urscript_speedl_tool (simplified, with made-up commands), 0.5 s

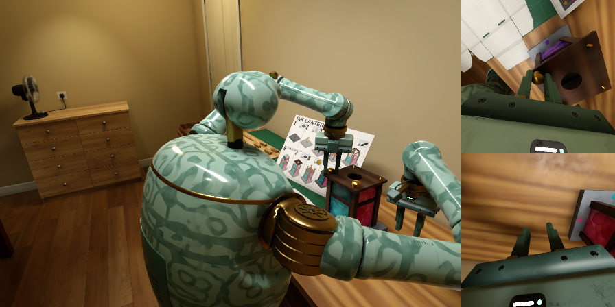R 450 518 643, 1 100 -1, -65 2 76, 33. L 307 437 861, -1 100 1, 93 1 -36, 23. Base. Camera 660, -2 39 92, 100 6 0

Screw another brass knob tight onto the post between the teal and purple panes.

right: speedl(in_tool([0.000, 0.000, 0.000, 0.00, 0.00, 0.00]), a=5)
right: rq_move(177)
left: speedl(in_tool([-0.001, 0.001, 0.001, -0.01, -0.01, 0.60]), a=5)
left: rq_move(218)
set_base([0.000, 0.000, 0.000])
